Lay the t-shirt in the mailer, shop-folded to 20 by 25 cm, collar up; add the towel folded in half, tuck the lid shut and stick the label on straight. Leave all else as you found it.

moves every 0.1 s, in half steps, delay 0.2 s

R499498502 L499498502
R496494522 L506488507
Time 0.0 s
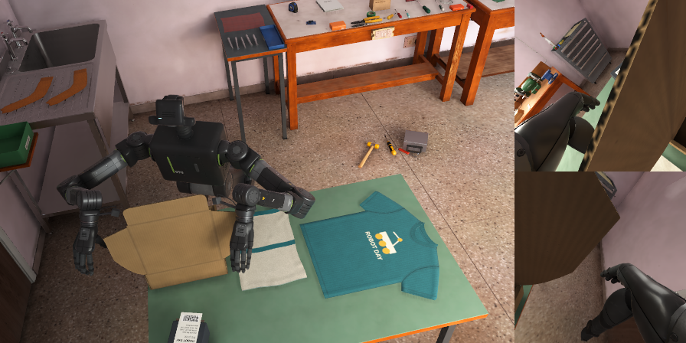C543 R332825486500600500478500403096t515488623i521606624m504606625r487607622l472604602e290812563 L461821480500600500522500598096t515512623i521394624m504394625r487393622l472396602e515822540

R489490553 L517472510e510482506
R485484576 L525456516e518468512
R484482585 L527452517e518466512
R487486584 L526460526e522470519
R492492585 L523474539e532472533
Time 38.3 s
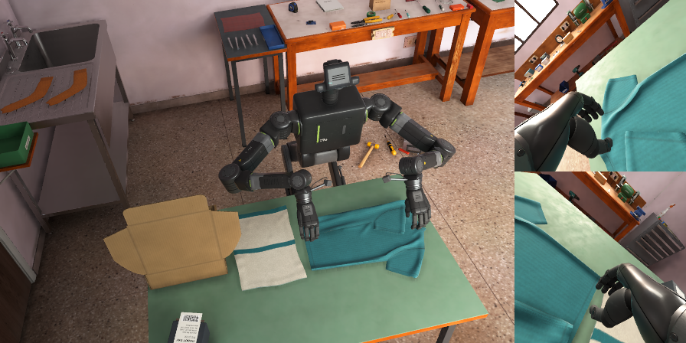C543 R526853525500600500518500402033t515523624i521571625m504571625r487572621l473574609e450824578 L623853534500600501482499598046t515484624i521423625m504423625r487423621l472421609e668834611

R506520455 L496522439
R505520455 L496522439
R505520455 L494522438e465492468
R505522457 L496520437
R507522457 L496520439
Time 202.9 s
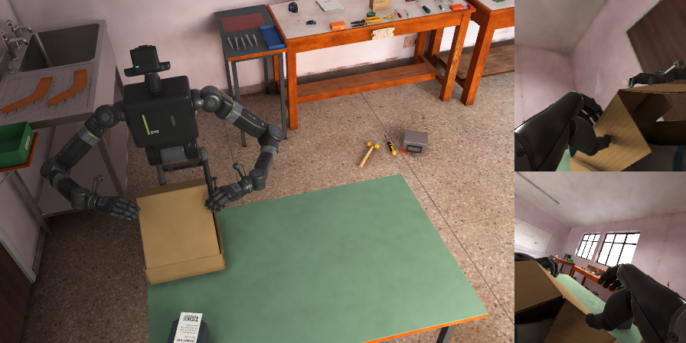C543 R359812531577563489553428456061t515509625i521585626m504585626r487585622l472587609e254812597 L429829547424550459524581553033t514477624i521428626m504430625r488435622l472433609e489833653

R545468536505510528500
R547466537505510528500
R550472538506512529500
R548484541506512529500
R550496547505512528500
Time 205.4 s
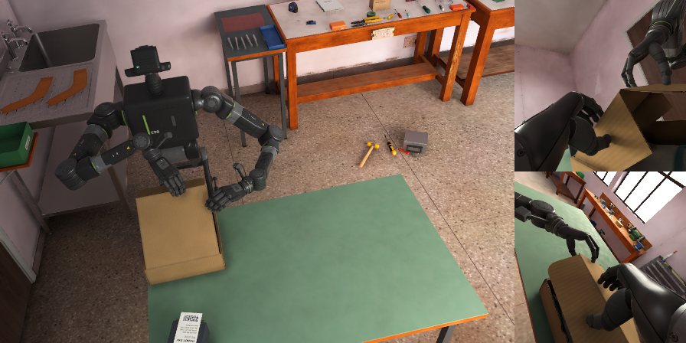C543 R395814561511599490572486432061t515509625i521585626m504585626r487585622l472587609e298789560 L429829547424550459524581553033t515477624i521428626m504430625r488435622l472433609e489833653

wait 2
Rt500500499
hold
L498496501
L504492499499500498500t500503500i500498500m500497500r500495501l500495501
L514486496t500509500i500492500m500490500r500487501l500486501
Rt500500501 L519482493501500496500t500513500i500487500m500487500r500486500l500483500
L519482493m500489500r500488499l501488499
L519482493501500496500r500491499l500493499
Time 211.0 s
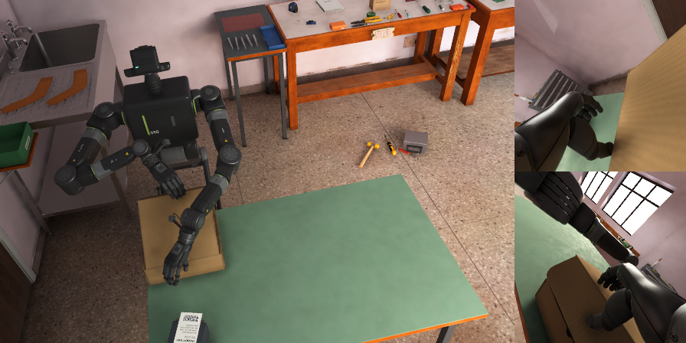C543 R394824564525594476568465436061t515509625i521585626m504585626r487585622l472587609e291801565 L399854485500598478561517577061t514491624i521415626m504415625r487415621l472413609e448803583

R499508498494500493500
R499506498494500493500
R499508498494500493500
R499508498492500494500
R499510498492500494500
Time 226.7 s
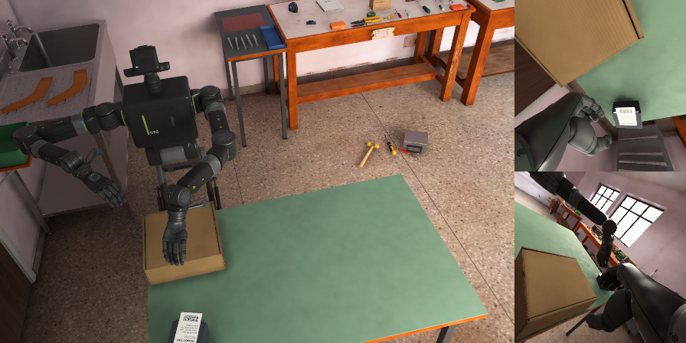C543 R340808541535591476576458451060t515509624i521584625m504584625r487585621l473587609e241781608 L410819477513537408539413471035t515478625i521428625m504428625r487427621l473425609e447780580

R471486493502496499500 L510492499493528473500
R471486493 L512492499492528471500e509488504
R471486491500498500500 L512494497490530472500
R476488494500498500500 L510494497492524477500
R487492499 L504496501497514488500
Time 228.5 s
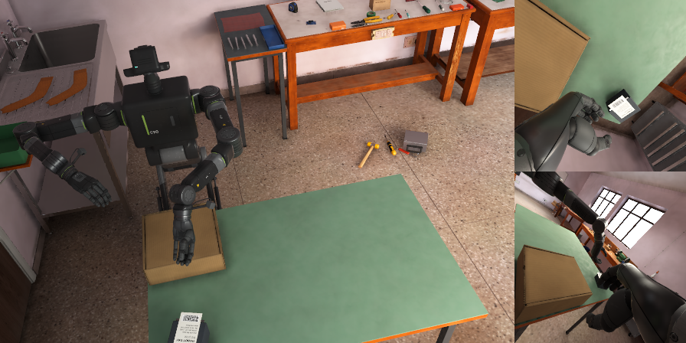C543 R330804539536591478578458453060t515509624i521584625m504584625r487585621l473587609e239780614 L413817475489526404497404474035t515478625i521428625m504428625r487427621l473425609e452778581

R506502492 B534500500
B531500500
B519500500
hold
hold
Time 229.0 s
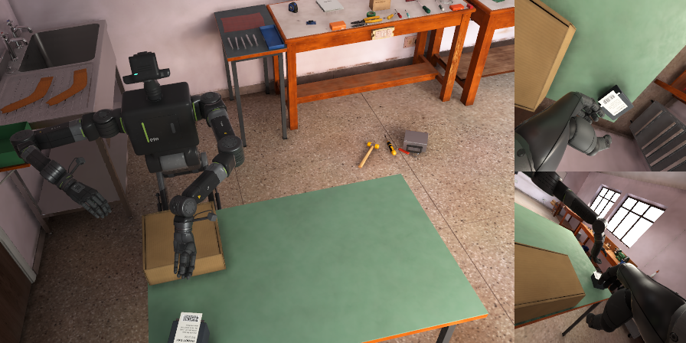C543 R333805524536591479578458453060t515509624i521584625m504584625r487585621l473587609e241780601 L416819460489527404497404473035t515478625i521428625m504428625r487427621l473425609e454778569

hold
hold
hold
hold
hold
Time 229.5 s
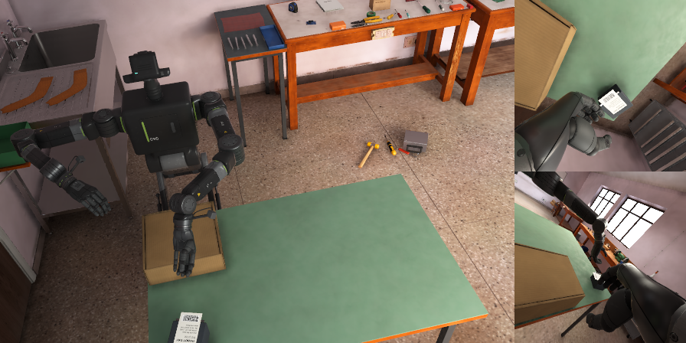C543 R332803526536591478578458453060t515509624i521584625m504584625r487585621l473587609e241780600 L415816463489526404496403474035t515478625i521428625m504428625r487427621l473425609e455778568

hold
hold
hold
hold
R502504499 L500506500e498514499
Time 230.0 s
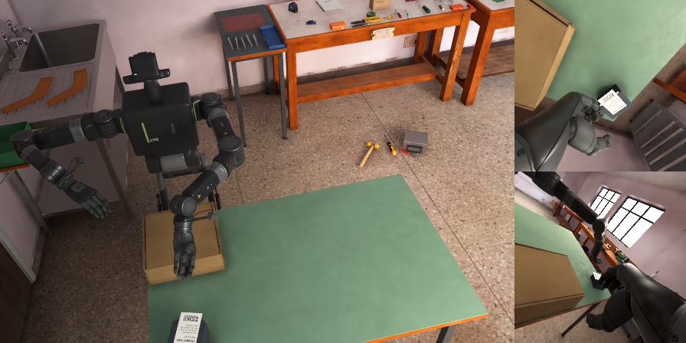C543 R332804525536591478578458453060t515509624i521584625m504584625r487585621l473587609e241780600 L415817462489526404497404474035t515478625i521428625m504428625r487427621l473425609e455778568

R502518501e499524498 L501518502e501542496
R502534501e501546496 L502536501e505570495
R502550501e499556496 L502552501e506586492
R502558499500500500500e499556498 L502560499500500500500e506586492
R502552501e499552498 L502556501e508578492
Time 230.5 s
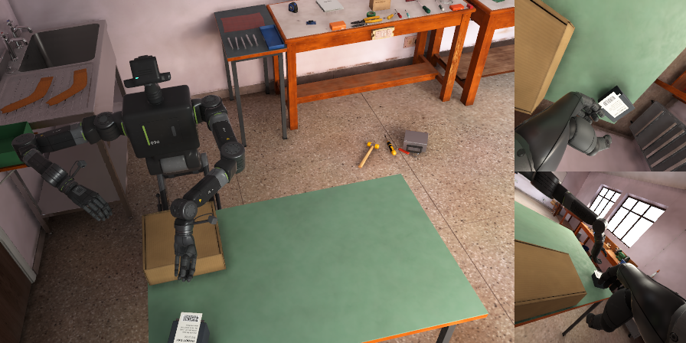C543 R332809525536591479578458453060t515509624i521584625m504584625r487585621l473587609e241784600 L415823462488527404497404473035t515478625i521428625m504428625r487427621l473425609e455786567

R501546504e499550498 L502548501e508570492
R501538504e499544498 L501538504e508562492
R501538504e499540496 L501536504e508558490
R503536503500500500500e499538496 L501534502e510558489
R503536503e499540496 L502536501e509564487
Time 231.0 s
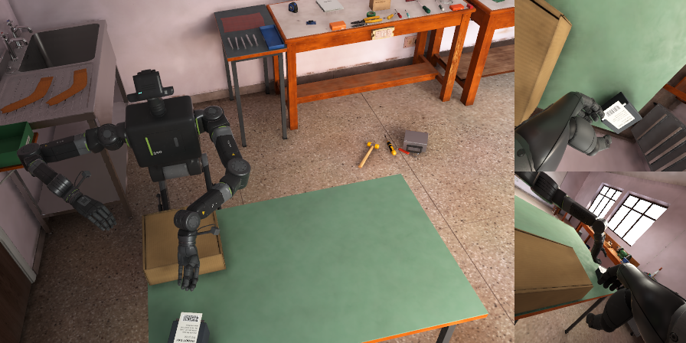C543 R332823525536591479578458453060t515509624i521584625m504584625r487585621l473587609e241799599 L415837461488527404496404473035t515478625i521428625m504428625r487427621l473425609e458807565

R501530504e499540498 L501528504e511562487
Re498526501 L501508504e508544490
R502500506 L501494504498500501500
R501492504498500501500
hold
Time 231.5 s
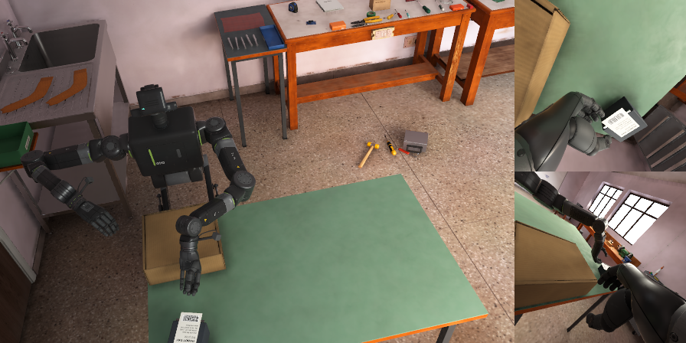C543 R332829525536591479578458453060t515509624i521584625m504584625r487585621l473587609e241806599 L415842461488527404497404474035t515478625i521428625m504428625r487427621l473425609e460819562

hold
hold
L503518495496500501500
L503532489492498502500
L507544486490498501500
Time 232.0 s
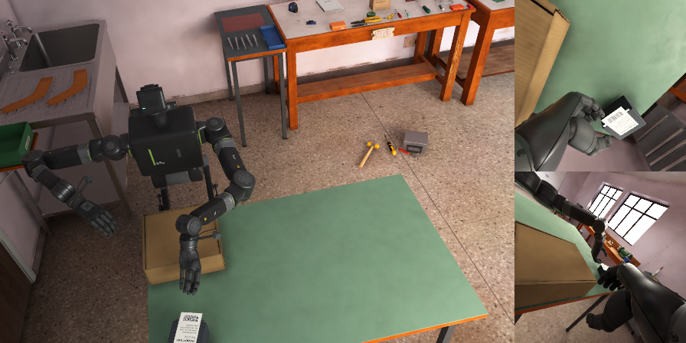C543 R332829525536591479578458453060t515509624i521584625m504584625r487585621l473587609e241806599 L416842461488526404497403474035t515478625i521428625m504428625r487427621l473425609e460819563

L507540486488498501500
L507542486488498501500
L507538486490498503500
L503532487492500502500
L501522487494500500500
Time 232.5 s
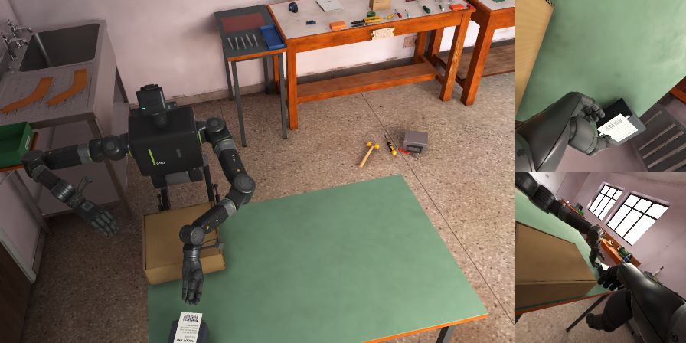C543 R332829525536591479578458453060t515509624i521584625m504584625r487585621l473587609e241806599 L417852457490518402498402483035t515478625i521428625m504428625r487427621l473425609e460825564

L499516488494500500500
L501514487494500502500
L501516487494500502500
L501514489
L500510494
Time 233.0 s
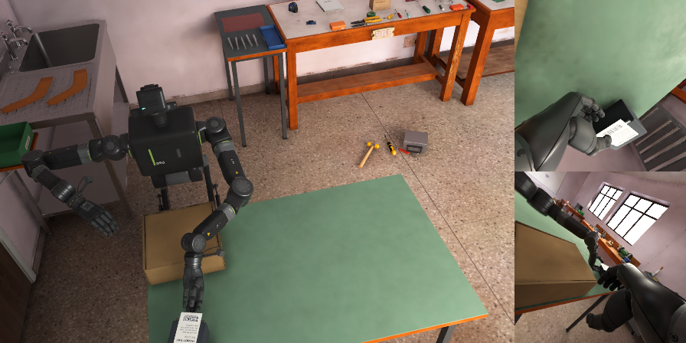C543 R332829525536591479578458453060t515509624i521584625m504584625r487585621l473587609e241806599 L417858453490512401499401488035t515478625i521428625m504428625r487427621l473425609e457829564

hold
L501498502
L501496502498500501500
hold
hold
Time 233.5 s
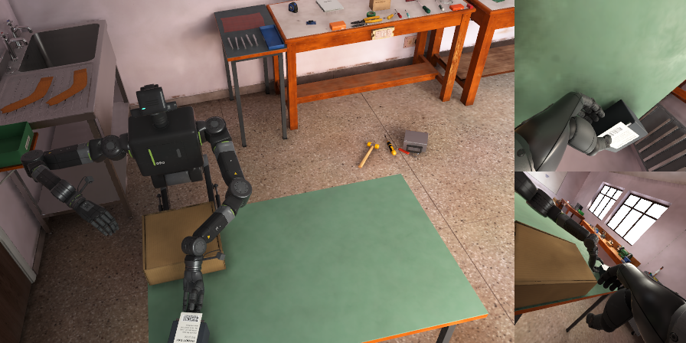C543 R332829525536591479578458453060t515509624i521584625m504584625r487585621l473587609e241806599 L416859452490511401499401489035t515478625i521428625m504428625r487427621l473425609e456830564

L502494493t500495500i500505500m500505500r500505500l500505500
L500492484
L499490480t500495500i500505500m500505500r500505500l500505500
L497494482t500495500i500506500m500505500r500505500l500505500
L500496485t500495500i500505500m500505500r500505500l500505500
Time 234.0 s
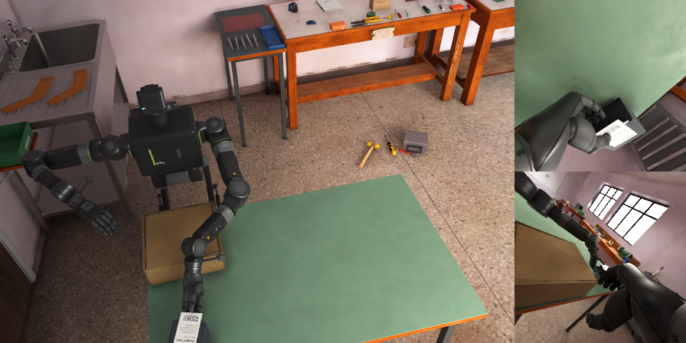C543 R332829525536591479578458453060t515509624i521584625m504584625r487585621l473587609e241806599 L416859449490510401499401490026t515474625i521433626m504433625r487432621l473430609e453829562

L498496486t500495500i500506500m500505500r500505500l500505500
Lt500495500i500506500m500505500r500505500l500505500
Lt500495500i500506500m500505500r500505500l500505500
Lt500495500i500506500m500505500r500505500l500505500
Lt499495500i500506500m500506500r500505500l500505500
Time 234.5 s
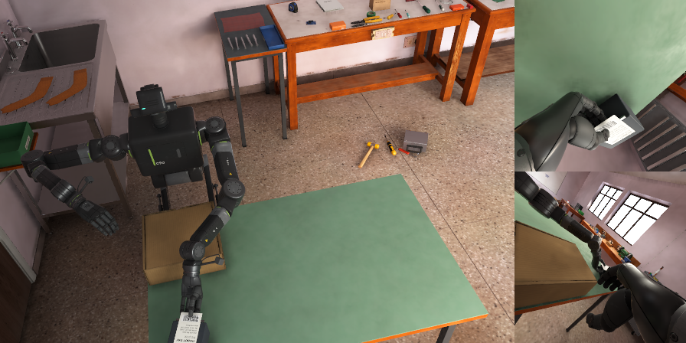C543 R332829525536591479578458453060t515509624i521584625m504584625r487585621l473587609e241806599 L416858446490510401499401490010t515466625i521442626m504441626r487440622l473438609e449827561

Lt499495500i500506500m500506500r500505500l500505500
Lt500495500m500506500r500505500l500505500
Lt500497499i500503499m500501499r500507500l500507500
Lt501487495i499507497m501502498r500507500l500507500
Lt503477489i498512494m501505496
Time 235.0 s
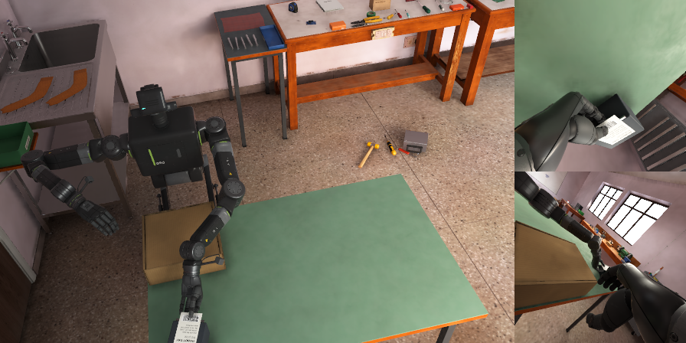C543 R332829525536591479578458453060t515509624i521584625m504584625r487585621l473587609e241806599 L416858446490510401499401490000t515461625i521448626m504448626r487447622l472445609e449827561

Lt504473487i498515493m501506497
hold
L501500504i501516493m500507497
hold
hold
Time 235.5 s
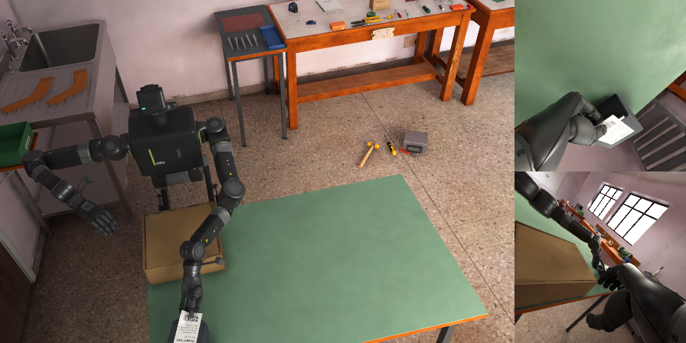C543 R332829525536591479578458453060t515509624i521584625m504584625r487585621l473587609e241806599 L416858446490510401499401490000t514458624i517449625m504448625r487453622l473451609e449827561

Lm501494500r501494500l499495500
hold
Lm502494500r501494500l499495500
Lm500498500r500494500l500495500
Lm500501500r500495500l500495500
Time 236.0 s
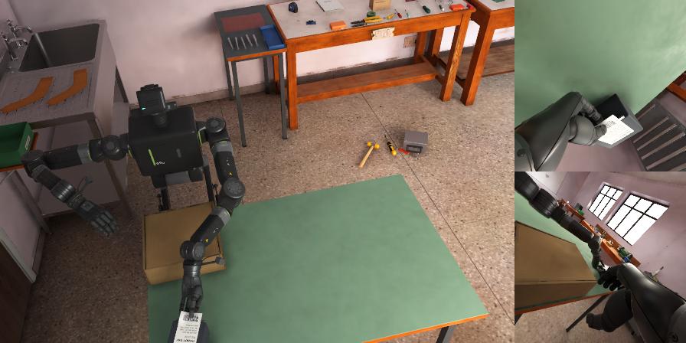C543 R332829525536591479578458453060t515509624i521584625m504584625r487585621l473587609e241806599 L416858446490510401499401490000t514458623i517449625m505443625r488448622l472447609e449827561

Lm499502500r500495500l500495500
hold
hold
hold
L499496502502500499500
L498492501504500499500
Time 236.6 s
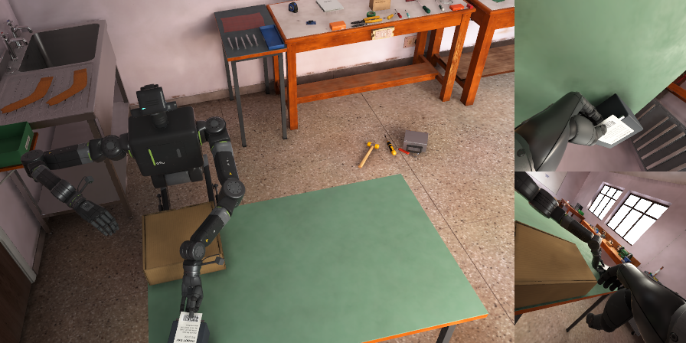C543 R332829525536591479578458453060t515509624i521584625m504584625r487585621l473587609e241806599 L416858446490510401499401490000t514458623i517449625m504444625r488441622l472440609e449827561

L498488501
L498484499502502501500
L498482499502502501500
L498482499504500499500
L499482496
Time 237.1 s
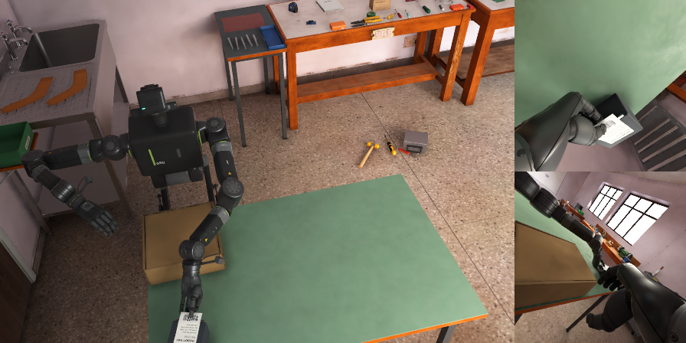C543 R332829525536591479578458453060t515509624i521584625m504584625r487585621l473587609e241806599 L416856445490513401499401487000t514457623i517448626m504444625r488441622l472440609e448825560

L498480494502500499500r499494500l501493500
L498478494
L499482496502500499500
L501482498502500499500i502512495m500502500
L501482498m500504499
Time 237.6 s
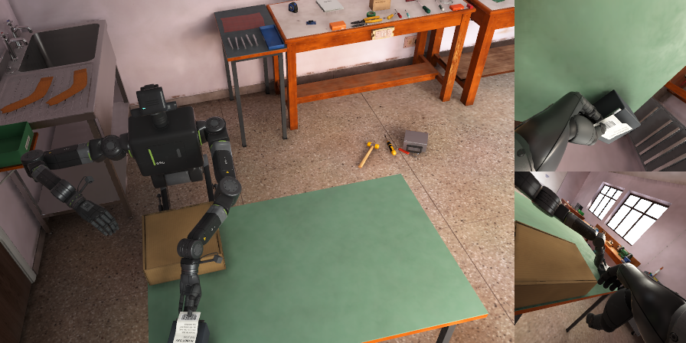C543 R332829525536591479578458453060t515509624i521584625m504584625r487585621l473587609e241806599 L415853444490515402499401485000t513456623i517447626m504443625r488436622l473435609e446823559

L502484499502500499500i502513495m500505499
L502484499502500499500
L502488499
hold
hold
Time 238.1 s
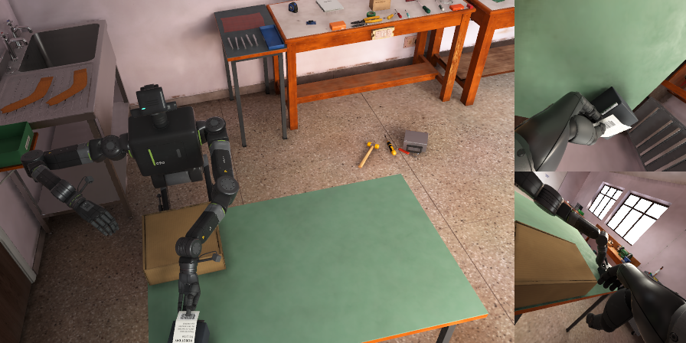C543 R332829525536591479578458453060t515509624i521584625m504584625r487585621l473587609e241806599 L415850443490517402498401483000t513455622i517446626m504443626r487435622l473433609e443820558

hold
hold
hold
L503498503
hold
hold
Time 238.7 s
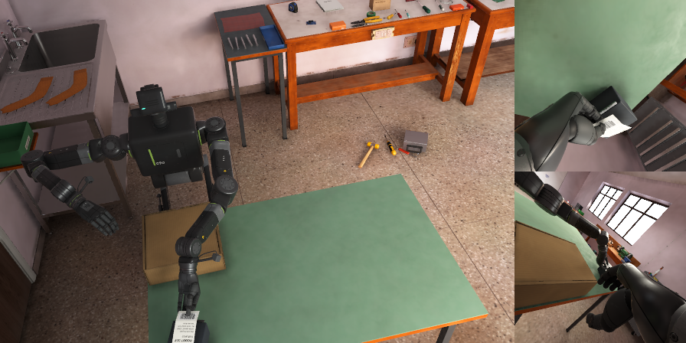C543 R332829525536591479578458453060t515509624i521584625m504584625r487585621l473587609e241806599 L415849443490517402498401483000t513455622i517446626m504443626r487435622l473433609e443819558

hold
R506498500500496500500t500504500i500497500m500497500r500497500l500498500 L502486514502498501500
R510498499501494502500t500506500i500495500m500495500r500495500l500495500 L500474525504496501500
R512498499501492502500i500495500m500495500r500495500 L501466529504496501500
R513498501499492504500t500505500i500495500m500495500r500495500l500496500 L500468529505496503500
R513498501499492504500t500504500i500495500m500495500r500495500l500496500 L500468529505496503500
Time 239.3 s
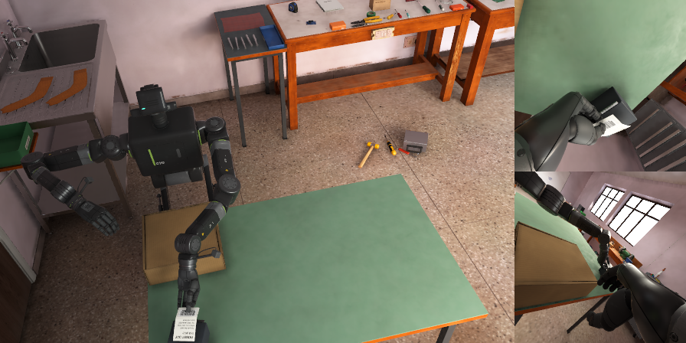C543 R333829525536591480579459455052t515514624i521580625m504581625r487582621l473583609e241807598 L416847446492519402499402481000t513455622i517446626m504443626r487435622l473433609e445819558

R514498498499492504500i500495500m500495500r500495500l500496500 L498466532505494503500
R518500497501490504500t500504500i500495500m500495500r500495500l500496500e515534465 L495466545507492502500
R526500495502486506500i500495500m500495500r500495500l500496500 L490466563509492502500
R528500497502482506500t500504500i500495500m500495500r500495500l500496500 L489468573511492503500
R529496494500480508500t500504500i500495500m500495500r500495500l500496500 L490470577511490503500
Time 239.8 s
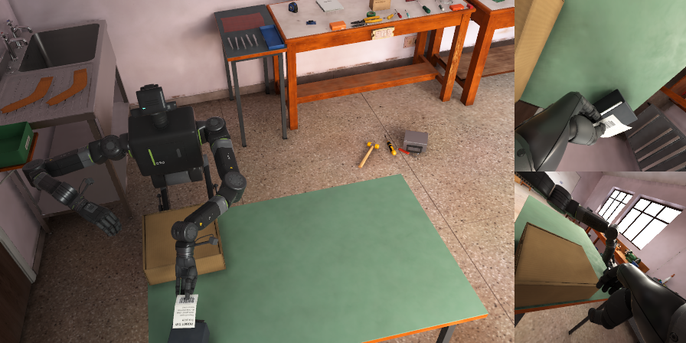C543 R337829524535592483584462461039t515519624i521573625m504573625r487574621l472577609e243812591 L415839454496524403502403476000t513455622i517446626m504443626r487435622l473433609e451817559

R528498495500480508500i500495500m500495500r500495500l500496500 L489470575509490504500
R528498497500482508500t500504500i500495500m500495500r500495500l500495500 L485470576509490504500
R528500497500482506500t499504500i500495500m500495500r500495500l500495500 L484478579509490504500
R528498497500482506500t499504500i500495500m500495500r500495500l500495500 L483486583509490502500
R528500495502482506500t500504500i500495500m500495500r500495500l500495500 L481492584511492501500
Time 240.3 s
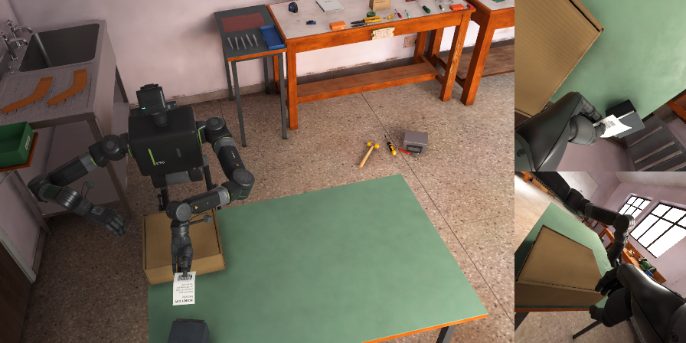C543 R344830522531595489592468477024t515525624i521564625m504564625r487565621l472569609e252822576 L411832475504532405507406468000t513455622i517446626m504443626r487435622l473433609e460815562

R528500495502482508500t500504500i500495500m500495500r500495500l500495500 L481492584511492503500
R528500497500482508500t500505500i500496500m500496500r500495500l500494500 L481492584509490504500
R528500497500482508500t500505500m500497500l500495500 L481494584509490504500
R528500497500482506500t500505500 L479494584509490504500e504490501
R528500495502482506500t500505500 L479492584509492504500e508470500
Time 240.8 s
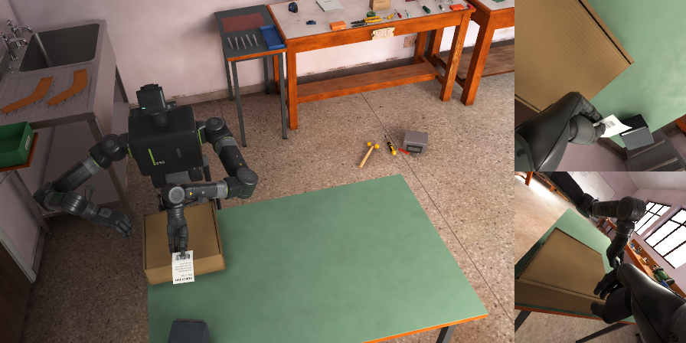C543 R350830521526596494596473490012t515531624i521557626m504557625r487558621l472561609e259824568 L407831494509539408511408462000t513455622i517446626m504443626r487435622l473433609e463816563

R528500497502482506500t500502500i500498500m500499500 L481492584509492504500e513454501
R528500497500484506500t501507497i500495498m500498499 L481492584511492503500e511446501
R526502497500484506500t500502500i500499500m500499500 L481498577509494502500e509444504
R524502496500486506500i500502500m500501500 L482502571504496501500e510444506
R522504498502486506500 L485506566502496501500e508446506
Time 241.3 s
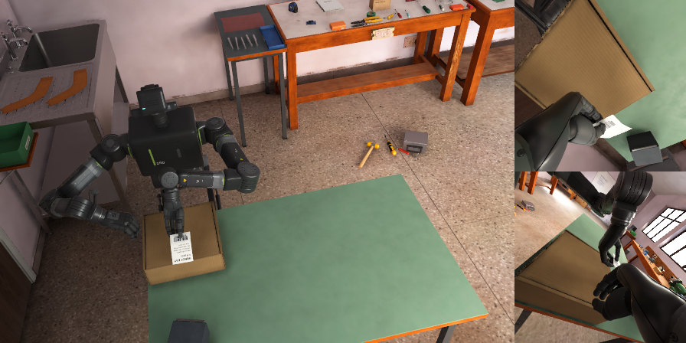C543 R357831519521598499598479506000t516539623i521553625m504555625r487557621l472559609e270825557 L402830516515547413516412456000t513455622i517446626m504443626r487435622l473433609e466806564

R522504498500486506500 L485506566504496501500e503460503
R522504498500486506500 L485506566e496470501
R522504496500486506500 L483506567504498501500e492468500
R522506496502486506500 L483504567e489472499
R520504499501488504500 L485504560502498501500e489484497
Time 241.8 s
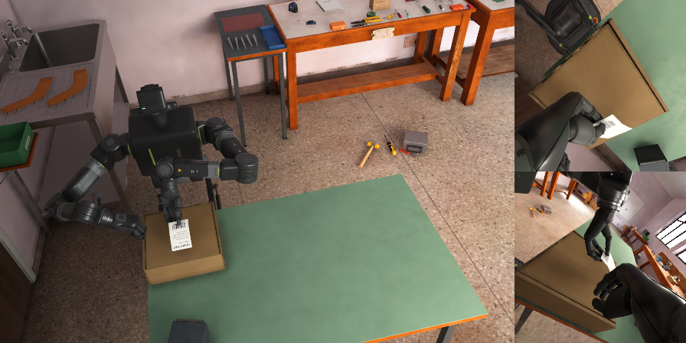C543 R361833518516599502597483517004t515538624i521556625m504556625r487557621l472559609e276825552 L399832531517548414517413454000t513455622i517446626m504443626r487435622l473433609e466797565

R515502500501492502500 L492502541502498501500
hold
L501498504
hold
hold
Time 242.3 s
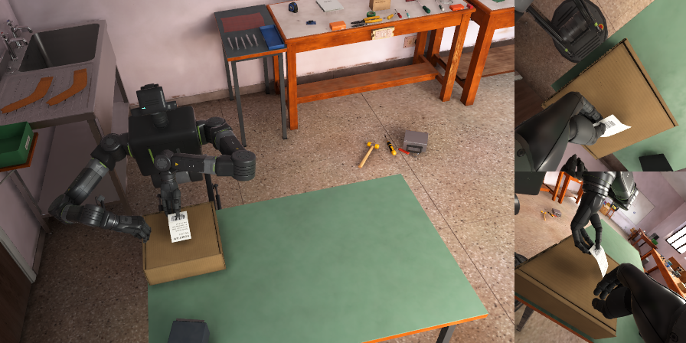C543 R364834518514599504596486523004t515538624i521556625m504556625r487557621l472559609e281825549 L396833541518550415519414453000t513455622i517446626m504443626r487435622l473433609e464793564

L501498502
hold
L499498502
R500498500
hold
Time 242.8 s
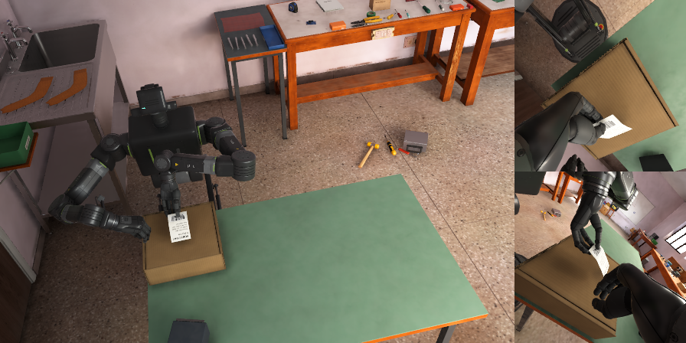C543 R364834518514599504596485523004t515538624i521556625m504556625r487557621l472559609e281825549 L396833540518550415519414453000t513455622i517446626m504443626r487435622l473433609e464793564

hold
L502498501
R503496503
R507498502 L500502500
R514504505 L499510498500496500500
R518508506 L497518497500494500500
R519508507 L497520495500494500500
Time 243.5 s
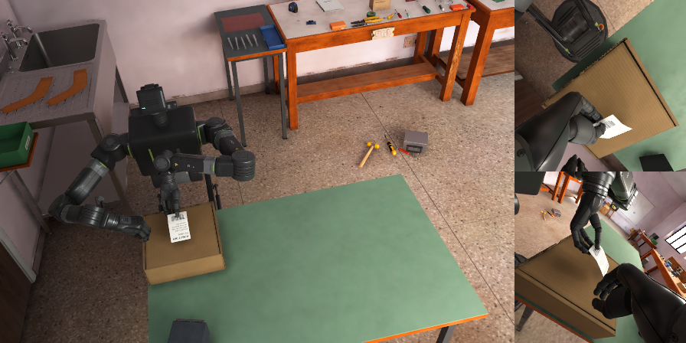C543 R365834518514599504596485523004t515538624i521556625m504556625r487557621l472559609e282825549 L396833540518550415519414453000t513455622i517446626m504443626r487435622l473433609e463794564

R518508506 L497518497500496500500
R518508506 L500514500
R518506506 L501510502
R517506508 L501508502
R516506506 L501510504
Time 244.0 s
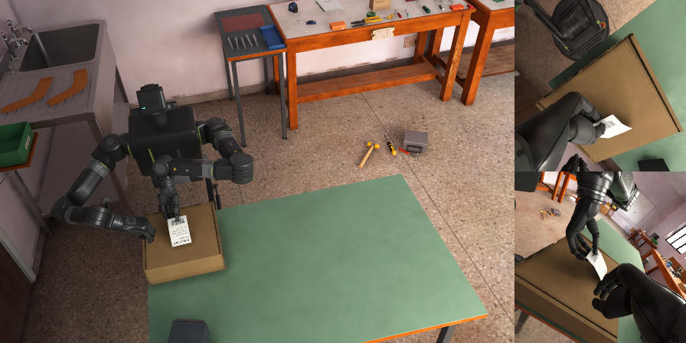C543 R369837518514599504596485523004t515538624i521556625m504556625r487557621l472559609e284826548 L395838539521550416520414454000t513455622i517446626m504443626r487435622l473433609e462796563

R516508506 L500512506
R516506506 L500512508
R516506506 L499512511
R516506506 L501512510
R516506504 L500512508
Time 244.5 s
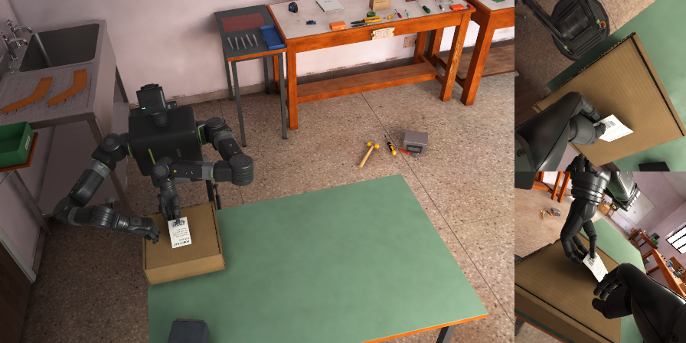C543 R372839519514599504596486523004t515538624i521556625m504556625r487557621l472559609e286827547 L395841539521550416520414454000t513455622i517446626m504443626r487435622l473433609e462798563

R514506505 L500510506
R514504505 L500508506
R510504506 L500506506
hold
R502498501
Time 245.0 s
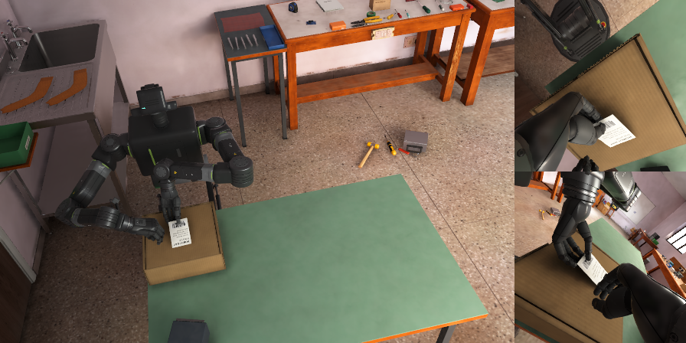C543 R376841520514599504596485523004t515538624i521556625m504556625r487557621l472559609e288829547 L395844541521550416520414454000t513455622i517446626m504443626r487435622l473433609e461800562

hold
hold
R520500505499500502500
R539502508497502505500
R553504511498502507500e537488482
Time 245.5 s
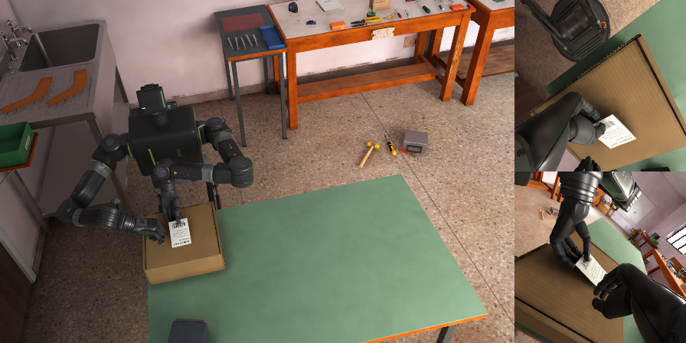C543 R376841520514599504596485523004t515538624i521556625m504556625r487557621l472559609e288829547 L394844541521550416520414454000t513455622i517446626m504443626r487435622l473433609e461800562

R553504511498504507500
R553504511498504507500
R550504509498504507500 L501498502
R544506509
R536510509
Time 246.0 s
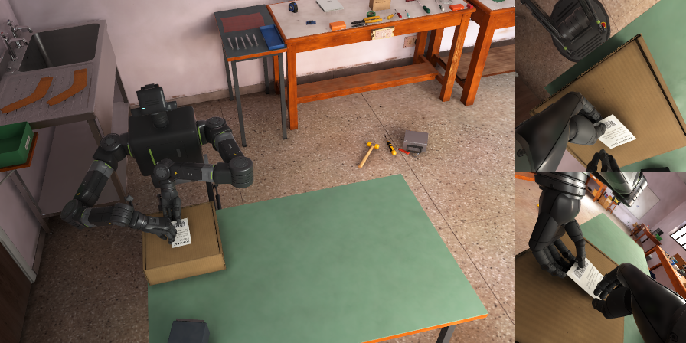C543 R387842522509600502597491521004t515538624i521556625m504556625r487557621l472559609e296827543 L395844541521550416520414454000t513455622i517446626m504443626r487435622l473433609e461800562

R529512509
R525512508
R516512506 L501500502
R507512504 L502502499
R501512502
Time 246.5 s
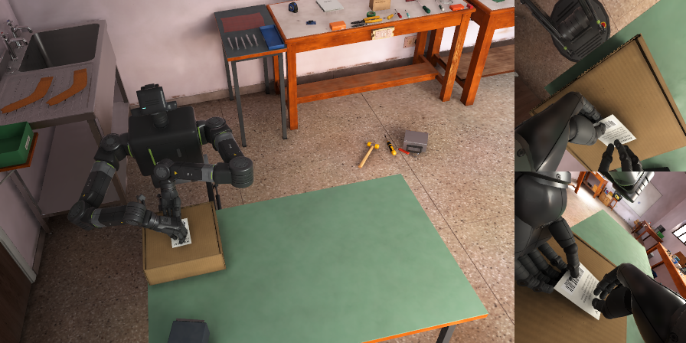C543 R396845523507600502598493520004t515538624i521556625m504556625r487557621l472559609e304827541 L395844541521550416520414454000t513455622i517446626m504443626r487435622l473433609e461800562

R499510502 L500502500
R499510502 L500500500
R501510502 L500500500
R501512502t500499500
R501512502 L500500500
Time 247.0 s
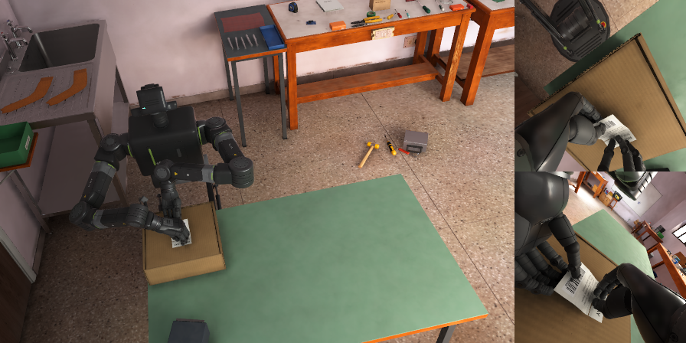C543 R397848523507600501598493520004t515538624i521556625m504556625r487557621l472559609e304829542 L395845541521550416520414454000t513455622i516446626m504443626r487435622l473433609e462800562

hold
R501512502
hold
Rt500498501
R501512502
hold
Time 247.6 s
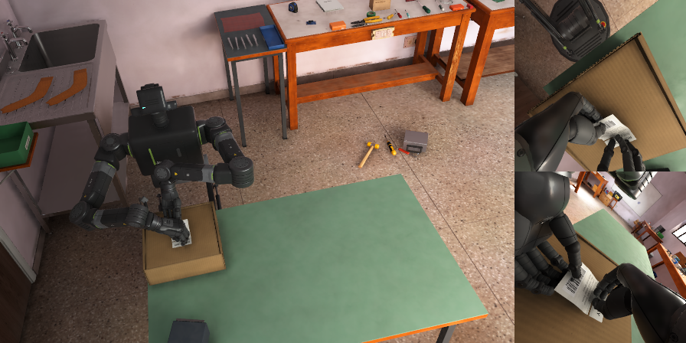C543 R397848523507600501598493520003t515538624i521556625m504556625r487557621l472559609e304829542 L395845541521550416520414454000t513455622i517446626m504443626r487435622l473433609e462800562

hold
R501510502 Lt503489496i501507498m500501500
R501508502t500497501 L500496500t500501500i500499500m500501500
R501506502 Lt500502500i500498500m500499500r500499500l500499500
R501504502 Lt500502499i500497500m500498499r500498500l500498500
Rt499497501 L499496504t500502499i499497500m500497499r500497500l500497500
L499496511t500503500i499496500m500497500r500496500l500496500
L496496518t501507501i500491500m500496500r500495500l500495500
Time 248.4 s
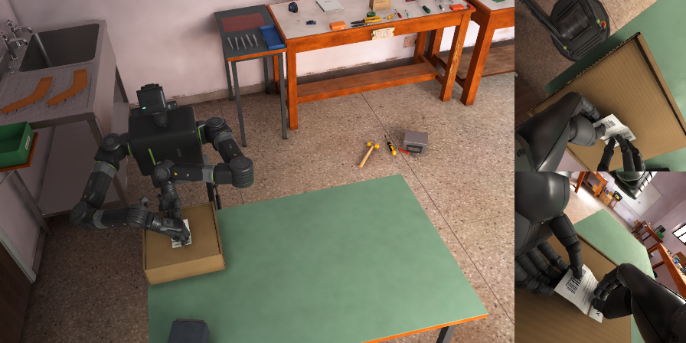C543 R397848523507600501598493520004t516538624i521556625m504556625r487557621l472559609e304829542 L395845541521550416520414454000t513458622i517444626m504441626r487433622l473432609e462800562

L497498526t501508502i503492500m500498500r500497500l500497500
L496496530t501507501i503494499m500500499r500501500l500501500
Rt498497501 L496496530t501504501i504499499r500503500l500503500
L494496531t501502501i503503500m501502499r500504500l500504500
Rt497497501 L494496531m501503499r500504500l499504500
